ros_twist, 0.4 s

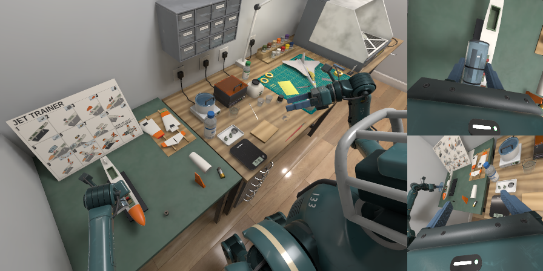R 429 -145 1109, 48 70 -53, 56 -71 -43, 110. L 442 541 911, 41 7 -91, 26 -96 5, 46. Base. Camera 91 378 1582, 55 -28 -78, -42 -91 2

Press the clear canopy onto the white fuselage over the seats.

right_twist: {linear: {x: 0.000, y: 0.000, z: 0.000}, angular: {x: 0.00, y: 0.00, z: 0.00}}
right_gripper: {position: 0.110}
left_twist: {linear: {x: 0.014, y: -0.056, z: -0.016}, angular: {x: 0.00, y: -0.02, z: -0.02}}
left_gripper: {position: 0.032}
cmd_vel: {linear: {x: 0.000, y: 0.000}, angular: {z: 0.000}}
